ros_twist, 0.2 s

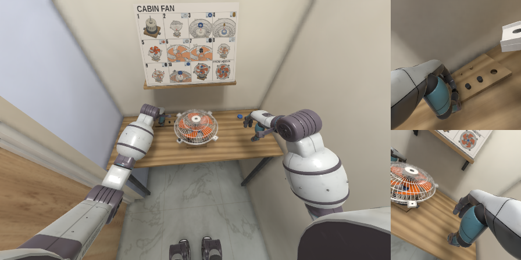R 510 -314 229, 12 -1 -99, 99 1 12, 58, tips 22 19 153, 34 97 155, 9 97 155. L 803 169 24, 5 0 -100, -100 1 -5, 0, tips 24 -42 132, 27 -71 135, 9 -54 85. Base. Head -5 51. Camera 141 -7 732, 62 -6 -78, -9 -100 0

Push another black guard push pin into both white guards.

right_twist: {linear: {x: 0.000, y: 0.000, z: 0.000}, angular: {x: 0.00, y: 0.00, z: 0.00}}
right_gripper: {position: 0.058}
right_thumb: {thumb_x: 0.000, thumb_y: 0.000, thumb_z: 0.000}
right_index: {index_x: 0.000, index_y: 0.000, index_z: 0.000}
right_middle: {middle_x: 0.000, middle_y: 0.000, middle_z: 0.000}
left_twist: {linear: {x: -0.004, y: 0.000, z: 0.048}, angular: {x: 0.00, y: 0.00, z: 0.00}}
left_gripper: {position: 0.000}
left_thumb: {thumb_x: 0.000, thumb_y: 0.000, thumb_z: 0.000}
left_index: {index_x: 0.000, index_y: 0.000, index_z: 0.000}
left_middle: {middle_x: 0.000, middle_y: 0.000, middle_z: -0.007}
cmd_vel: {linear: {x: 0.000, y: 0.000}, angular: {z: 0.00}}
head: {pan: 0.00, tilt: 0.00}
